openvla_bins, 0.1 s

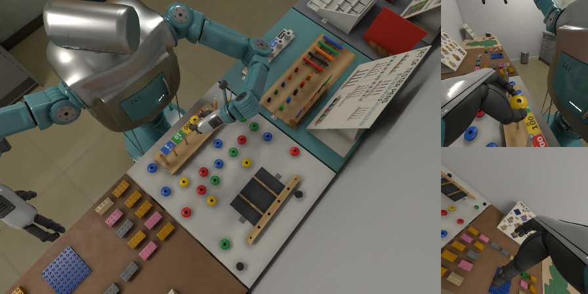R -420 158 644, -1 30 95, 68 70 -22, 96, tips 15 -12 123, 21 106 124, 4 106 125. L -89 -94 973, -51 -15 85, 63 -74 24, 19, tips 16 -23 124, 15 -69 125, 6 -45 64. Base. Camera 1882, 1 -31 -95

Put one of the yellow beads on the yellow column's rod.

128 128 128 128 128 128 255 128 128 128 128 128 128 128 128 128 128 132 140 128 128 128 10 128 128 128 128 128 128 128 128 128 128 128 128
